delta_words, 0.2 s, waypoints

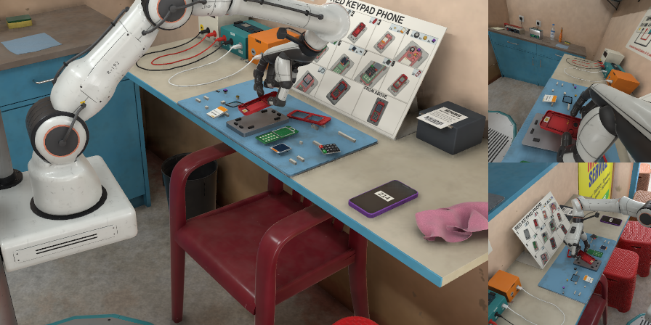R 44 727 1609, -31 94 -16, -42 1 91, 25, tips 24 35 155, 24 99 156, 9 64 89, -15 60 80, -31 59 72. Base. Camera 791, -1 49 87, 100 2 0

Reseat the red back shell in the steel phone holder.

R right 6 up 9 away 6 tipaway 3 cw 6 tipright 5 close 16t500505498i500495499m500500500r500500500l501499500 B500500500
